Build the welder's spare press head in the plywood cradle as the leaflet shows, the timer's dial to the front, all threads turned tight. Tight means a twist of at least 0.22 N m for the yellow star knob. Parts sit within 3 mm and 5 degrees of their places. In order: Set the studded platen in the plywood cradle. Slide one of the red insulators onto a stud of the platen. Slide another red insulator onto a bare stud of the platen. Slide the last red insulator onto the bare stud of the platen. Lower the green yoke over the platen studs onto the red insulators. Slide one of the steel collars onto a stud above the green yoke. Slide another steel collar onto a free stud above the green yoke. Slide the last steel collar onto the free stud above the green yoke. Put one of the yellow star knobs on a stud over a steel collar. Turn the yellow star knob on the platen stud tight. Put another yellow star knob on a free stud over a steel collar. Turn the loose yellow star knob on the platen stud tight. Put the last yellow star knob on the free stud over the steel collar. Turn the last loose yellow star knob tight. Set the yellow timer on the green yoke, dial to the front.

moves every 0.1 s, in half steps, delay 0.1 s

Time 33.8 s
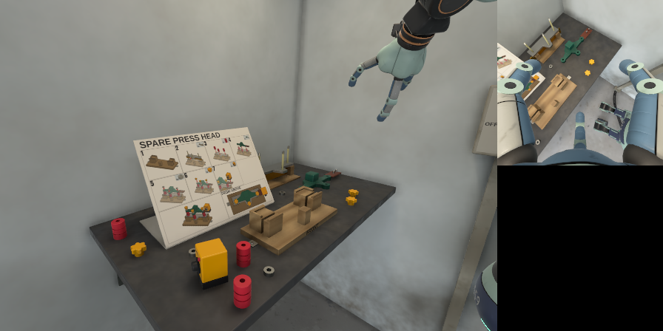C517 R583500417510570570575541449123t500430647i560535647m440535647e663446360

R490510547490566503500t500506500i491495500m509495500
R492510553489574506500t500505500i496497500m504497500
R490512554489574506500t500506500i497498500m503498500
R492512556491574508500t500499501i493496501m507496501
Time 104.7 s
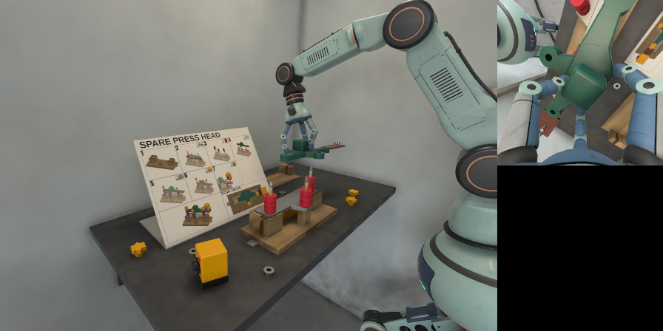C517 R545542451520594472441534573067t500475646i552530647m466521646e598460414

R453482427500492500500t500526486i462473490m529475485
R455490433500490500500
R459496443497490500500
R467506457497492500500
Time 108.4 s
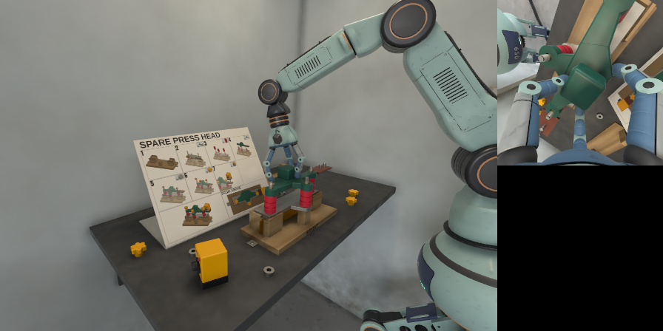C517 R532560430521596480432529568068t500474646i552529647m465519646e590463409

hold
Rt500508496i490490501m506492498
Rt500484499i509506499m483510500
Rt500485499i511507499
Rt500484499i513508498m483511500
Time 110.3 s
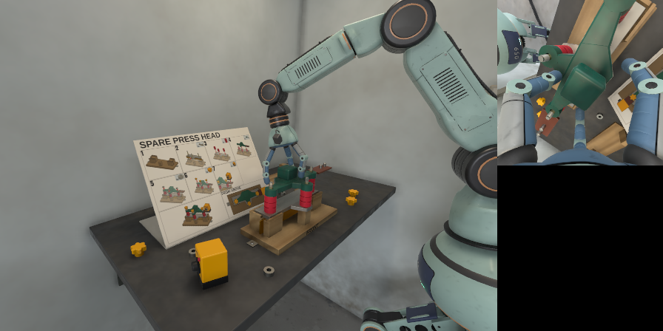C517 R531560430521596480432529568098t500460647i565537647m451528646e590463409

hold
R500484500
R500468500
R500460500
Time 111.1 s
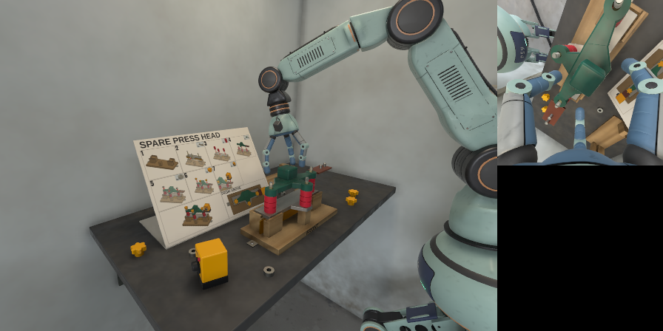C517 R532551430521596480432529568098t500460647i565537647m451528646e593461408

hold
R496494480503486503500t500511500i489494500m511494500
R491488458504472505500
R486484439505462506500t500505500i490494500m511494500
R484482427505456509500t500503500i490494500m511494500
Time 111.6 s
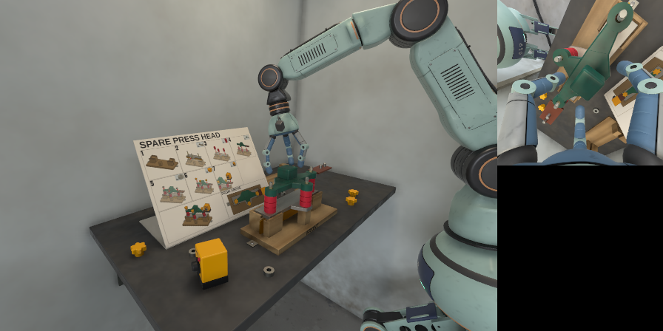C517 R530549424521597485423526559078t500470647i556532647m459523646e594459404

R481484414505450512500i489494500m501501500
R476484401503446513500i490494500m501506499
R474492399503450513500i490494500m490508500
R474502402501456514500i490494500
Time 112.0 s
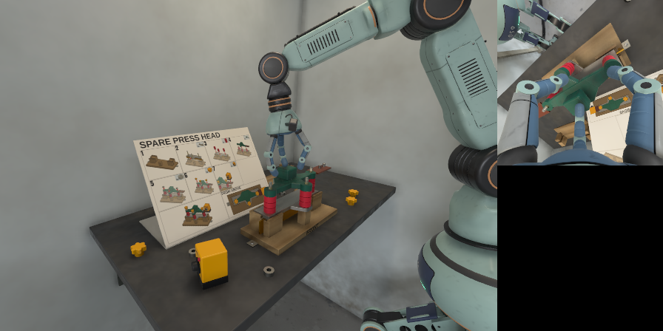C517 R526546405516599496405517526072t500471647i544525647m455525647e598456396

R474514405500464513500i489494500m496503500
R472526409499474511500i489494500
R470542416499488511500i489494500
R469556424500502510500t500503499i497498499m504497500
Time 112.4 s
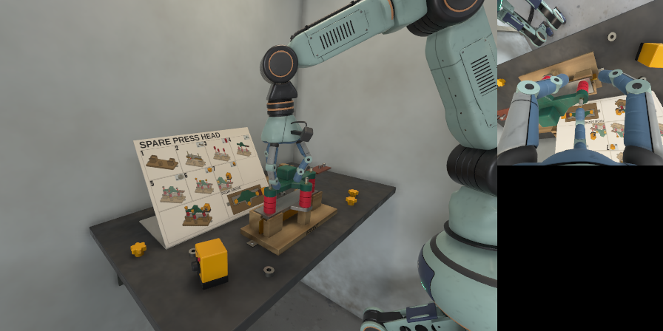C517 R520550385508600500400508503067t500471647i531518647m449529647e595457391

R470568432499508508500t500513495i488493495m518489498
R473576439498510507500t500499500i497498500m508495500
R479582452499510506500m510494500
R484586464499508506500m510494500
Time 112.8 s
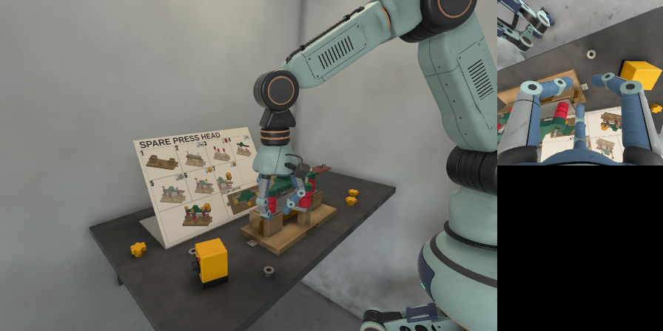C517 R514565371503600500400503509049t500476645i523513645m460523646e586462386

R489582478
R495566488498502501500m511494500
R499550496t500507498i490495497m508496498
R500534500t500517494i479488491m517490493
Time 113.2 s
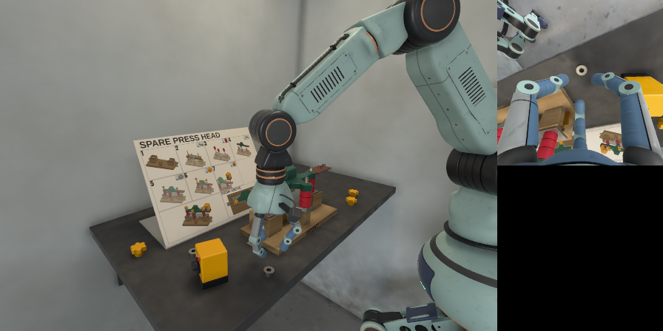C517 R512582366501600500401501512044t500471646i525514646m471516646e579468383

R500518500t500501500i498499500m503499500
Rt500493502i509505503
hold
Ri507504502
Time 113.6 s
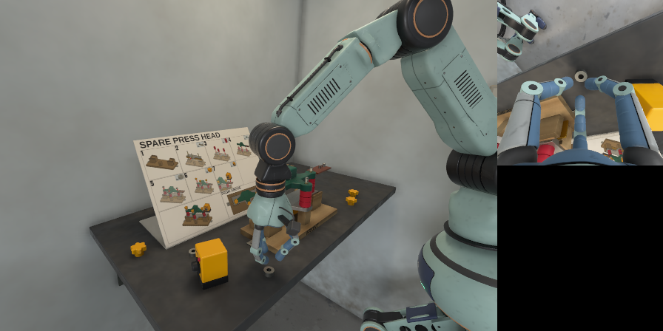C517 R511585366501600500401501512035t500474646i520512646m477513646e578469383

hold
hold
hold
R500514500501502502500
R499528498
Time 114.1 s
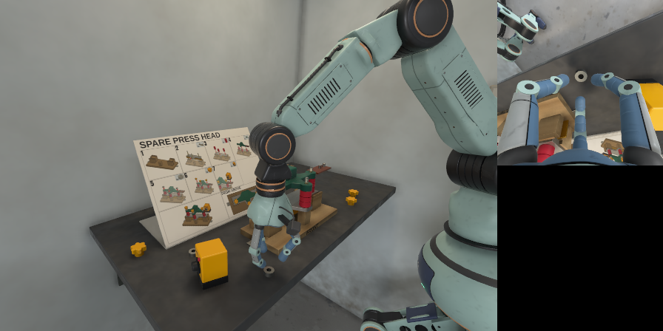C517 R511585366501600500401501512040t500472646i524514647m476514646e577469383

R497532497
R499530498
R500524500
R501520502
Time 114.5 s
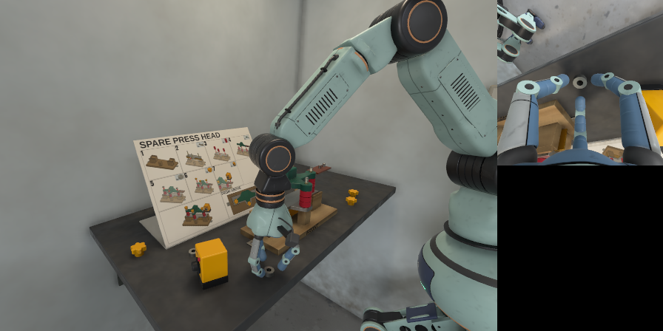C517 R511592366500600500401500513040t500472646i524514647m476514646e574472382

hold
R500504500
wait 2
Rt500504500i496498500m503498500
hold
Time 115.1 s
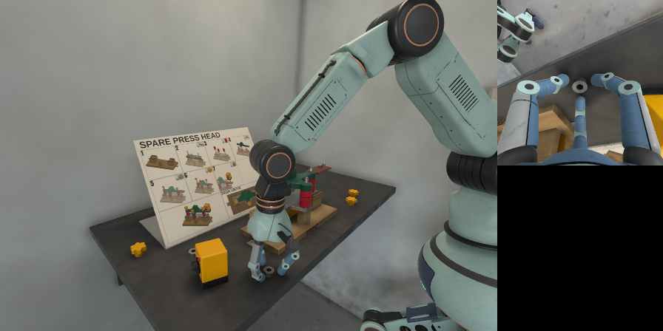C517 R511594366500600500401500513039t500473646i524514646m476514646e574472382

Rt500504500
Rt500504500i496498500m503498500
Rt500504500m503498500
Rt500504500i496498500m503498500
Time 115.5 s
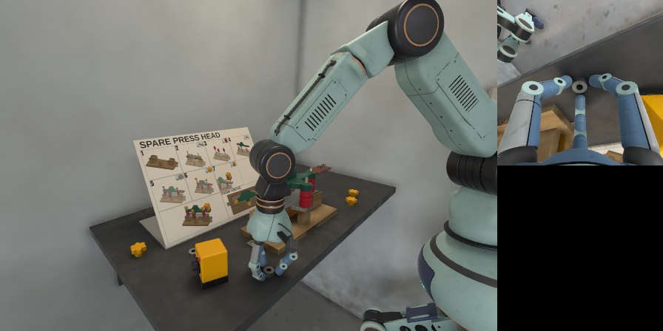C517 R511594366500600500401500512030t500479646i521512646m480511646e574472382

Rt500504500m503498500
Rt500504500i496498500m503498500
Rt500504500m503498500
Rt500504500i501500500m503498500
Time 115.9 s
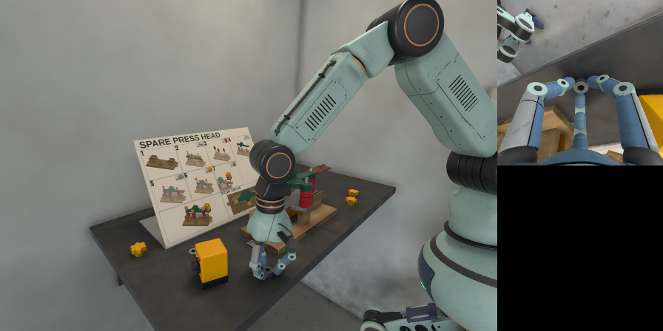C517 R511594366500600500401500513022t500483646i518510646m484509646e574472382

Rt500499500m504498500
Rt500501499i498498499m502499499
Rt500504498i492496497m505497497
Rt500508496i489494495m509495495
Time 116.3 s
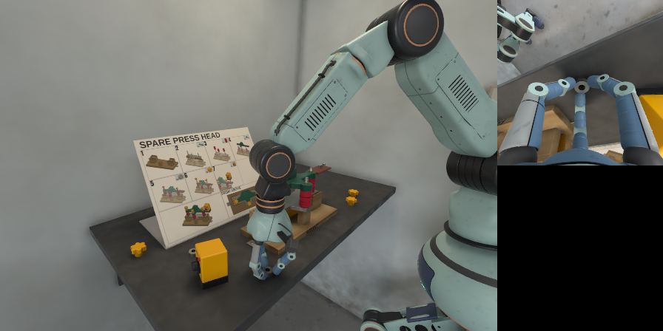C517 R511594366500600500401500513020t500484646i518510646m485508646e573472382

R502494499t500508496i489494495m509495495
R501478502t500507497
R505456509500504500500
R511438520500508500500
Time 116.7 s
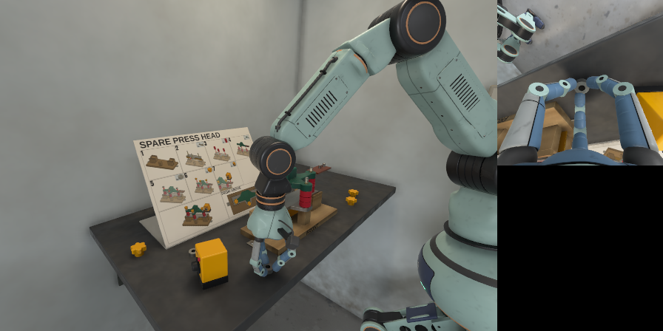C517 R512589366500600500401500514018t500485645i517510646m486508645e576470383

R522428536500514500500
R536428556500522500500
R543430568500526500500
R545430574502528499500
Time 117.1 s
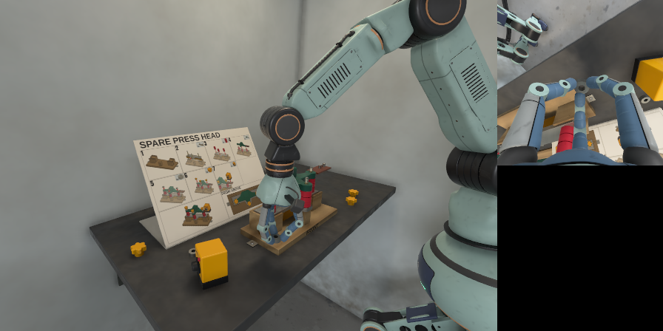C517 R519574378499600500404499528018t500485646i517510646m486508645e589460389

R545432574502528499500
R544432573502528499500
R544432573502528499500
R545432574502528499500
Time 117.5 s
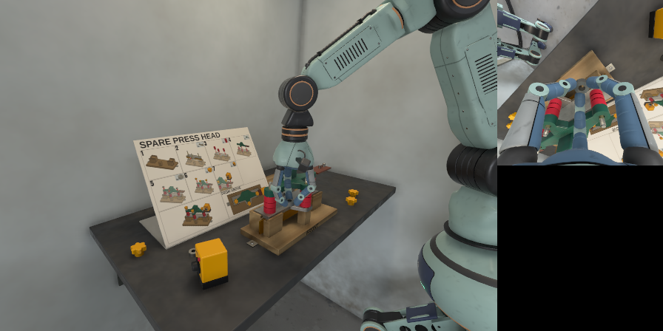C517 R528558394499600500412499547018t500485646i517510646m486508645e604453394

R545432574500528500500
R543432571500526500500
R540442568502524499500
R535462562500524497500
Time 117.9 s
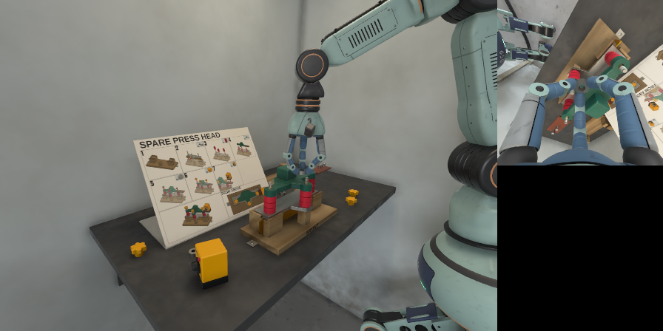C517 R538544409499600500423499564018t500485646i517510646m486508645e618448394

R526488544500518497500
R512512524i490493495m508497496
R502520506502502499500
R500514500
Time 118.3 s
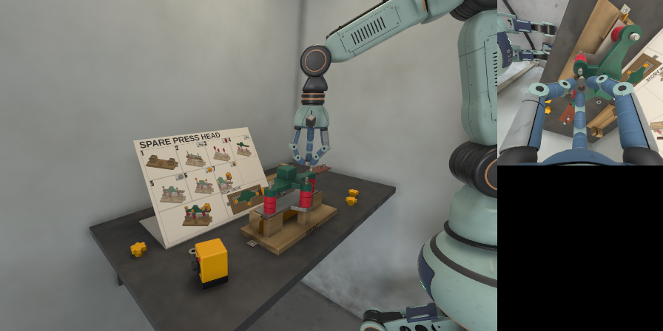C517 R541545416500600500429500570018t500485646i517509646m486508645e619448395

hold
hold
hold
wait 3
R502518499
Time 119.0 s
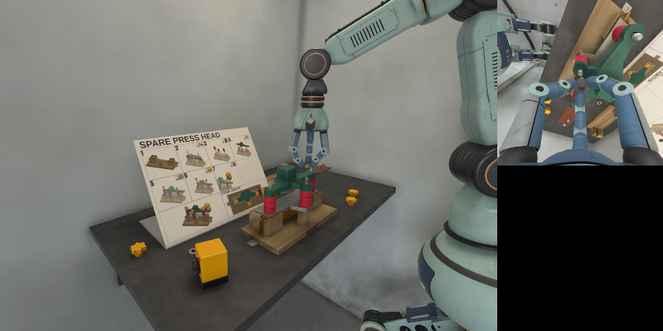C517 R541545416500600500429500570018t500485646i517509646m486508645e619448395

R500534497t500507497i489495495m507496497
R500534497
R502526499
R502520499
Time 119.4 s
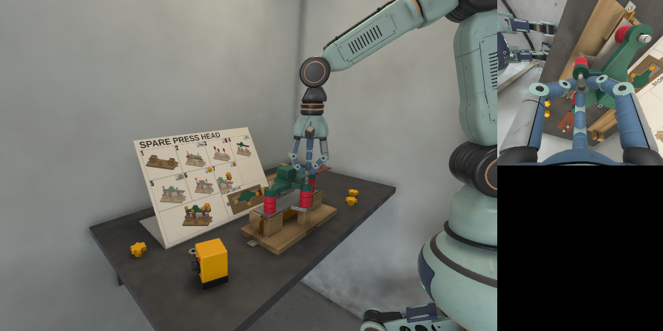C517 R542551415500600500429500570018t500485645i517510646m486508645e616449395

R500514500
R500514500
R500516500
R500518500
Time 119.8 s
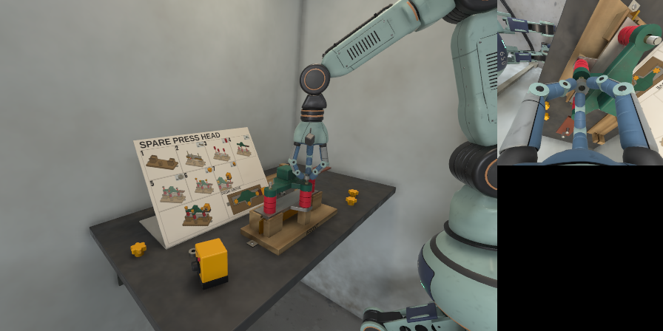C517 R542555415500600500429500570018t500485645i517510646m486508645e615449396

R500520500
R500514500
Ri490493495m509497496
hold
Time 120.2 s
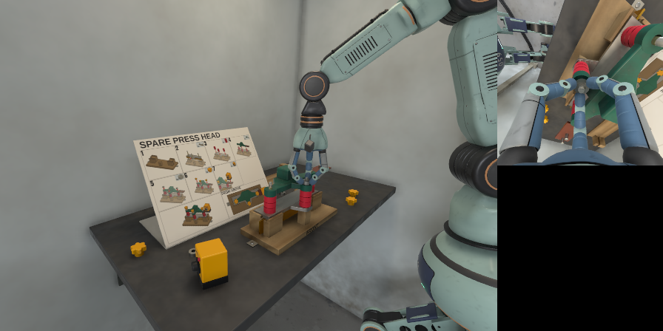C517 R542558415500600500429500570018t500485646i516510645m486508646e613450396

hold
Rt500503499i495497498m505498498
Rt500501500i499500500m500499500
Rt500498500i502501500m498501500
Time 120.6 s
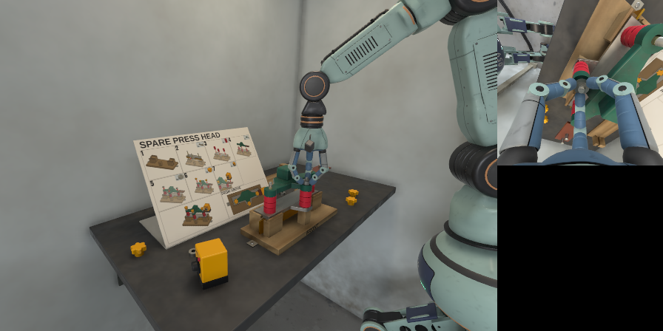C517 R542558415500600500429500570018t500485646i517510645m486508646e614450396

Rt500496500i504502500m496502500
Rt500488500i509505501m492506500
Rt500488500i511506501m492506500
Rt500492500i511506501
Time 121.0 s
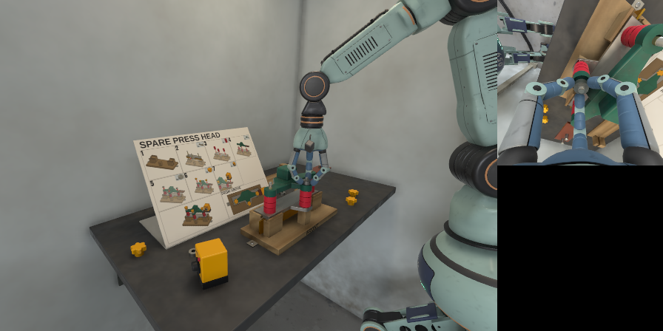C517 R542558415500600500429500570032t500476646i521513645m480511646e613450396

Ri503501501m497502501
Ri498499501
hold
R500488500
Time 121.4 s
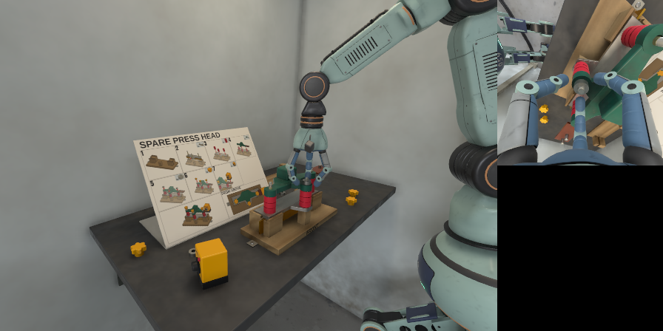C517 R542558415500600500429500570043t500471646i527515647m475514647e613450396

R500470500i499499500
R489462486
R469466466
R452480444500502500500
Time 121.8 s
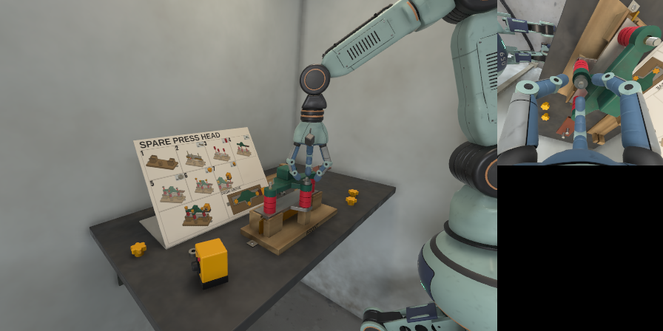C517 R540552413500600500429500570042t500471646i525515647m475514647e615449395

R439498429
R432512424
R426516426500498500500
R421522435498492501500
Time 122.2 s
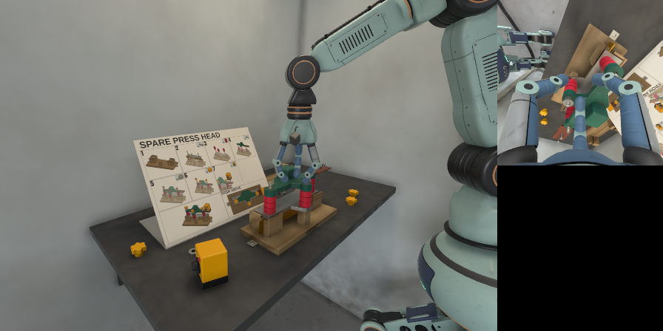C517 R527552398501600501429500571042t500471646i525514647m475514647e603453394

R414528446498486501500
R408532457498480501500
R405536467498474501500
R407540478500470503500
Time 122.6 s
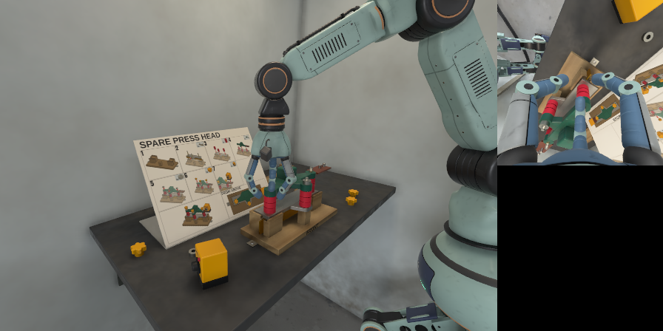C517 R508558386501600500421500562042t500471646i525514647m475514647e585463391

R405544485500468503500
R403546492498466501500
R402546495498464501500
R405546498500462503500
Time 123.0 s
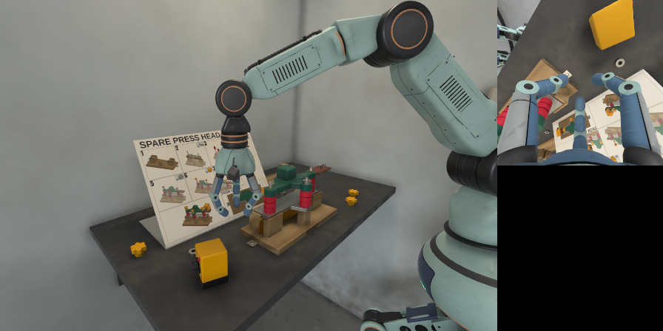C517 R487567383501600500409501541042t500471646i525514647m475514647e567479388

R405546498500462503500
R416546499500468503500
R436552501498476501500
R463548502500486500500
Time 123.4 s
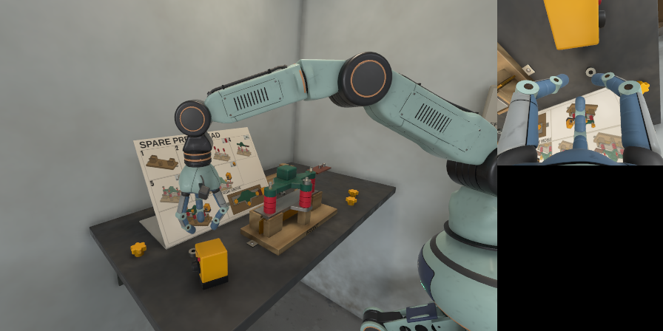C517 R469577382500600500401500517042t500471646i525514647m475514647e553502386

R483538501501494502500
R496524501
R498512501
hold
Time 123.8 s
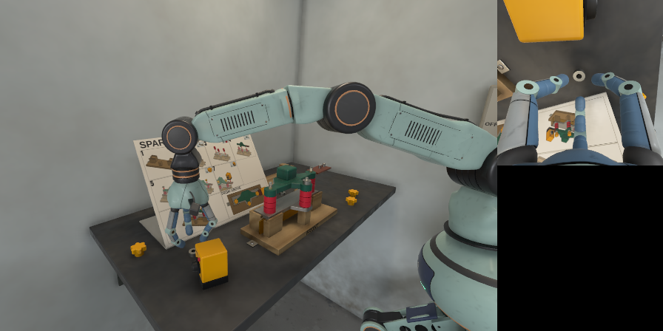C517 R465585382500600500401500512042t500471646i525514647m475514647e551508385

hold
hold
hold
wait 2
R503516500
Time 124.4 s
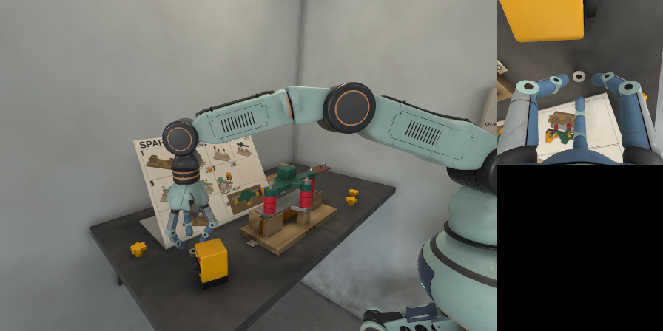C517 R465585382500600500401500512042t500471646i525514647m475514647e551508385

R506530501
R504534502
R501528502
R500524500
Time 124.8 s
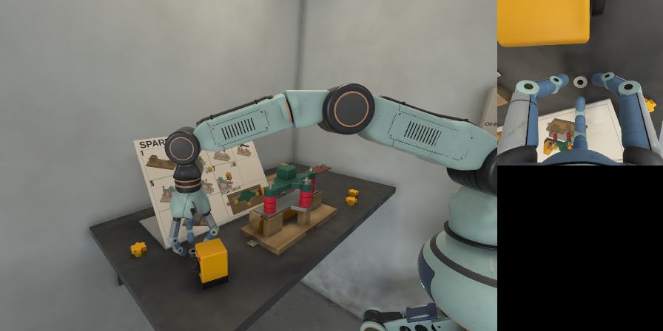C517 R466591382500600500401500512042t500471646i525514647m475514647e550509386

R499520498
R500512500
hold
R500506500499500498500
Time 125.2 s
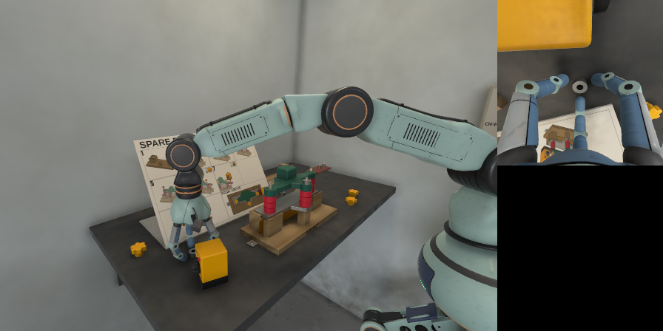C517 R466593382499600500401499512041t500471646i525514647m475514647e550510386

hold
hold
Rt500504500i495498500m504498500
hold
Rt500504500
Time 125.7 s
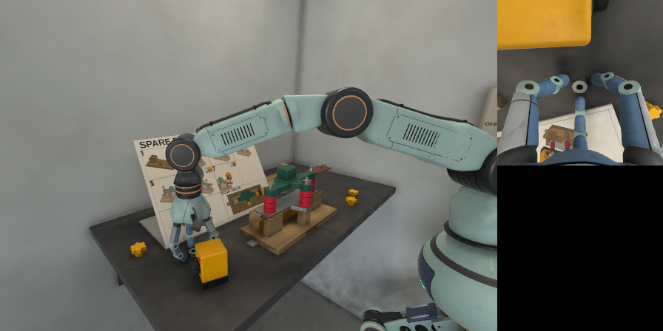C517 R465594382500600500401500512036t500474646i523513647m477513647e550510386

Rt500504500i495498500m504498500
R503504500t500504500i496498500m504498500
Rt500504500i496498500m504498500
Rt500504500i496497500m504497500
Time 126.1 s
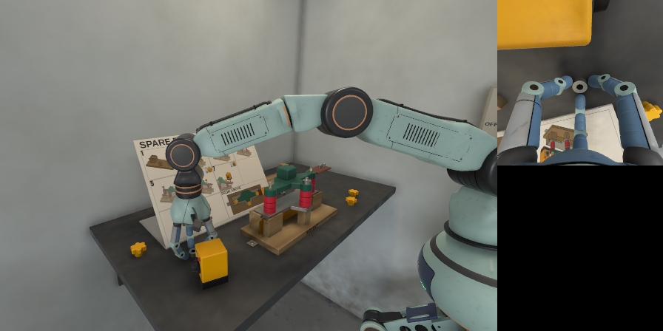C517 R466594382500600500401500512028t500479646i519511647m481511647e550510386

Rt500504500i496497500m504497500
Rt500504500i496497500m504497500
Rt500504500i495497500m504497500
Rt500499500i499499500m501500500
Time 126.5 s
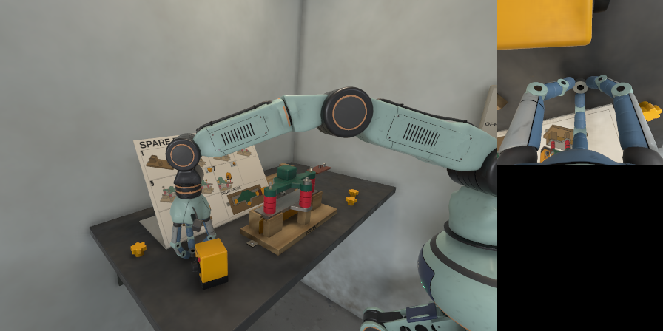C517 R466593382500600500401500512021t500483647i516509647m484509647e550510386

R502506499t500503498i495497497m505497497
Rt500506497i491495495m509495495
Rt500509496i489493494m511494494
R503502500
R503488500
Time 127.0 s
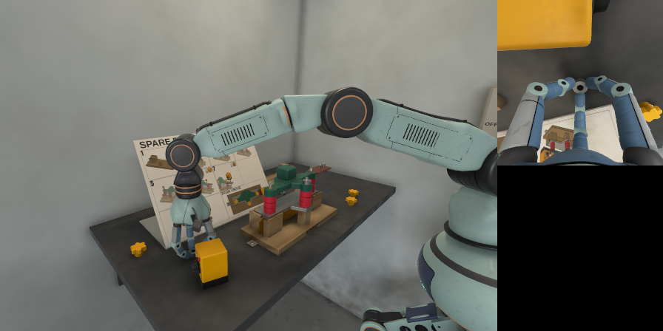C517 R466594382500600500401500512018t500483646i515509646m485508646e550510386

R504472502
R515452503500498500500
R532440507500496500500
R554434515500492500500
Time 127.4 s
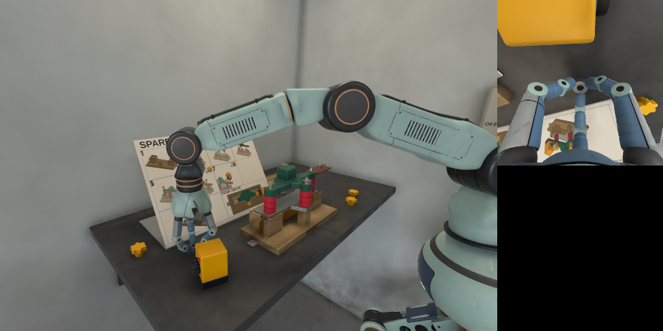C517 R468586383500600500401500511018t500483646i515509646m486508646e554501387

R573436523500490500500
R582436524500490500500
R583436525500490497500
R580434528
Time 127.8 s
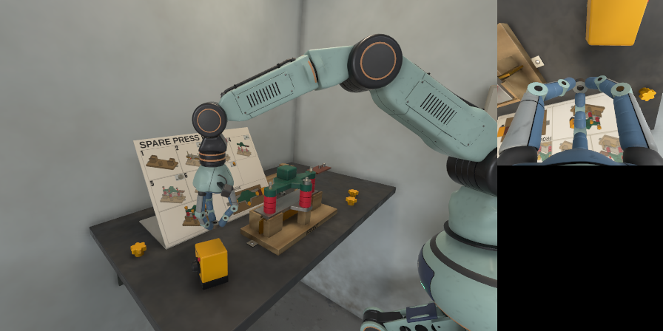C517 R484572387499600500400499504018t500483646i515509646m486508646e568478390

R577432530
R575430534499506498500
R570430538499512498500
R564428543502518499500
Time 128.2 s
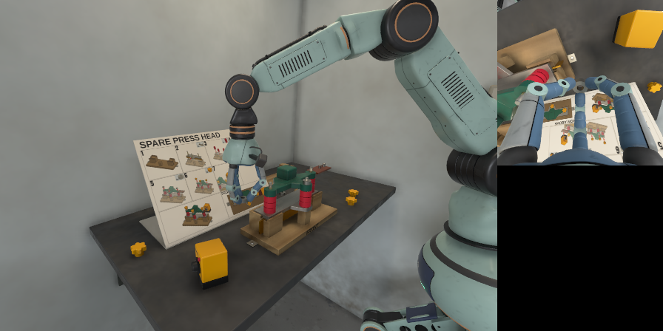C517 R500558394499600499400499505018t500483646i515509646m486508646e584464394

R557428544502522499500
R550442542500522497500m509494495
R542460535500520497500
R526490522502514499500
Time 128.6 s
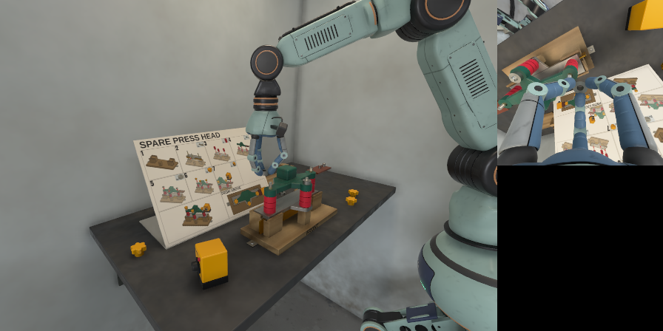C517 R512544403500600500402500520018t500483646i515509646m485508646e596456396

R510514510500506500500
R501518502
hold
hold
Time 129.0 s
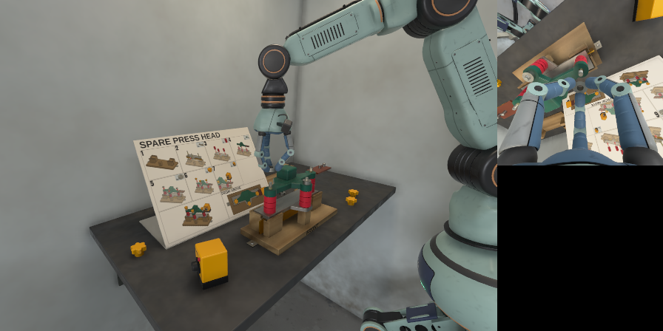C517 R515546406500600500403500525018t500483646i515509646m485508646e597456396

hold
hold
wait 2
R500518500
R499532498
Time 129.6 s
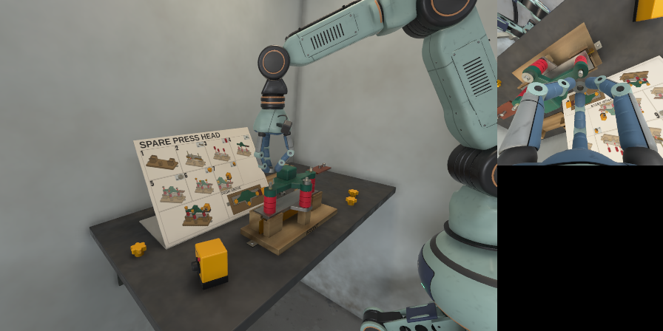C517 R515547405500600500403500525018t500483646i515509646m485508646e597456396

R499532498i491493495m509494496
R500524497
R502518499
R500514500
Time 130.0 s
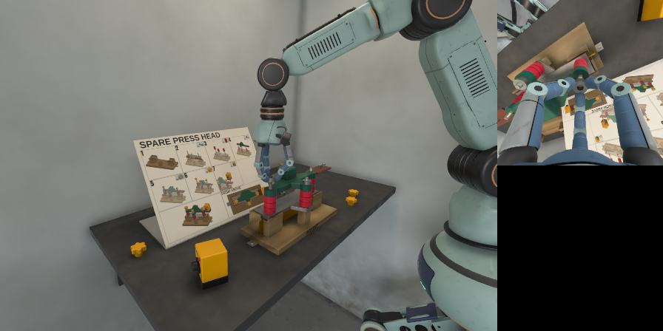C517 R515553405500600500403500525018t500483646i516508646m486508646e595457396

R500514500
R500516500
R500518500
R500518500
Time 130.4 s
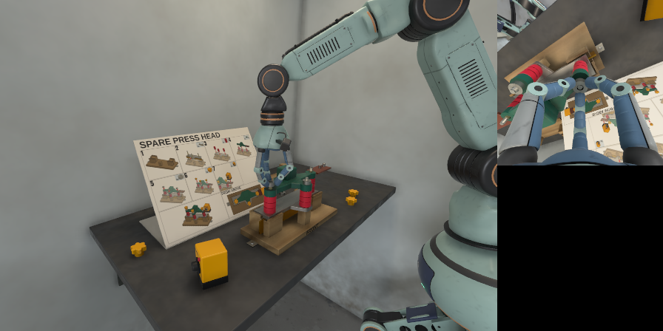C517 R514556405500600500403500525018t500483646i516508646m486508646e594458397

R500512500
hold
hold
Rt500504498i495497498m504497498
Rt500499500i500499500m501500500
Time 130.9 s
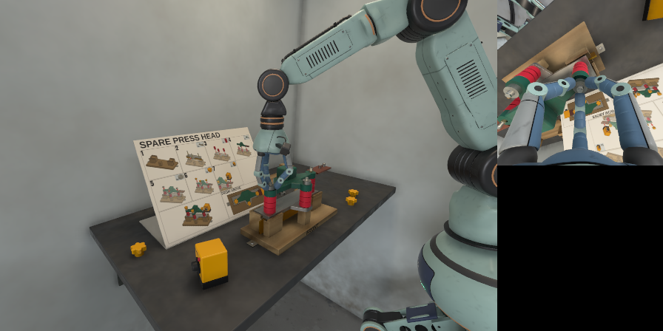C517 R514558405500600500403500525019t500483646i516508646m485508646e593458397

Rt500498500i502501500m498501500
Rt500496500i504502500m496502500
R500502500t500491500i509505500m491506500
Rt500491500i510506500m491505500
Rt500494500i506505500m494504500
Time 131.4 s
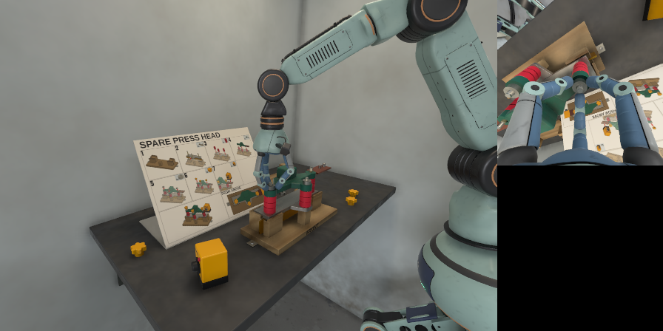C517 R514558405500600500403500525033t500475646i521511646m479512646e593458397

Ri502502500
hold
hold
R500490500
